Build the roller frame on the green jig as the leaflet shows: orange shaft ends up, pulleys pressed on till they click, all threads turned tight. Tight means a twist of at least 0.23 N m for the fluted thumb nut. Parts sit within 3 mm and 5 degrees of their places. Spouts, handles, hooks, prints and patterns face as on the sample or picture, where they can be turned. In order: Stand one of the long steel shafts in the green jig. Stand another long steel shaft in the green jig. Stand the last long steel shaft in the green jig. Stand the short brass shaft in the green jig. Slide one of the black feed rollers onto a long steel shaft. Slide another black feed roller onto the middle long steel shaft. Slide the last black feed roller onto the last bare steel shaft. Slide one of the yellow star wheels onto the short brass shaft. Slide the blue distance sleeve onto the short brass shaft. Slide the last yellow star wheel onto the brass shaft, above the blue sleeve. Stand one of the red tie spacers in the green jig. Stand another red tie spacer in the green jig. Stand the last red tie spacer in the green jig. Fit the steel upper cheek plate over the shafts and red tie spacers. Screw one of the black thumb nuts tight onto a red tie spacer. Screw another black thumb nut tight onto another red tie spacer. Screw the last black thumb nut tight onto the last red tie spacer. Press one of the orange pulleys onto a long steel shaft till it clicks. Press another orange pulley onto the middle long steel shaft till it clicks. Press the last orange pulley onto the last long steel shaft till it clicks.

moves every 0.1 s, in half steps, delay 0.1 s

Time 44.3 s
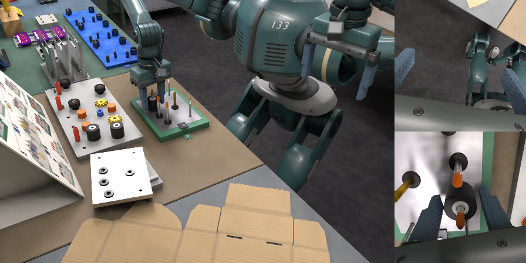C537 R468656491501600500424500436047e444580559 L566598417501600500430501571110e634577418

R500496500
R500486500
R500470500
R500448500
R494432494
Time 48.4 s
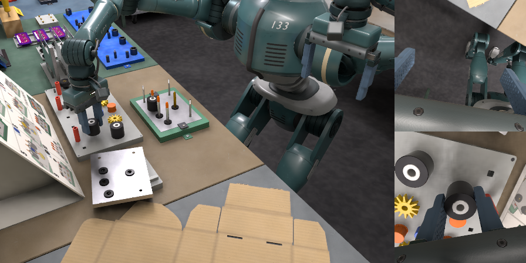C537 R432651457500600499444499417035e447589531 L566598417501600500430501571110e634577418

R568452542e496454553
R589470553e495458559
R596476554501502498500e499464556
R597478555e500470550
R596478557e503472545
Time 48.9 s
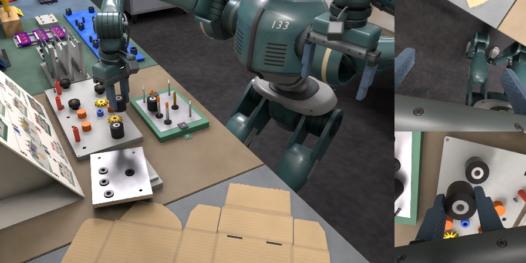C537 R451641469500600499443499418035e447578543 L566598417501600500430501571110e634577418

R591480554e505476537
R582486547e507480529
R560490535e506484519
R542494523
R521498512
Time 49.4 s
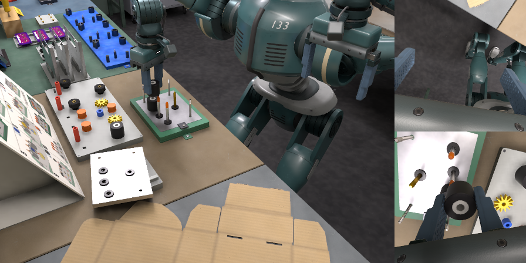C537 R472636481500600500443500418035e448572552 L566598417501600500430501571110e634577418

hold
R502500501
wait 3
R500508500
R500518500
R500524500
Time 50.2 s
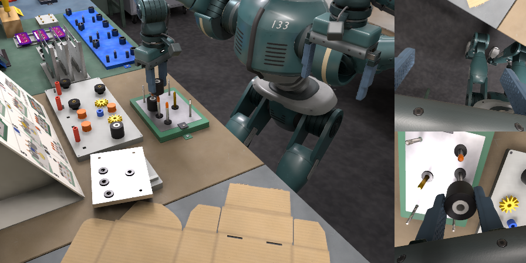C537 R473637482500600500443500418035e448572553 L566598417501600500430501571110e634576418

R500526500
R500538500
R500550500
R500556500
R500558500
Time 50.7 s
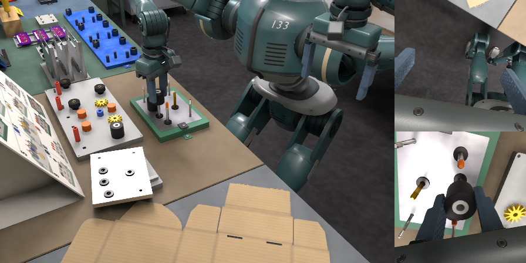C537 R473646482501600500443500418035e446575551 L566598417501600500430501571110e634577418

R500544500e497512489
R500528500
R500512500
hold
R500502500
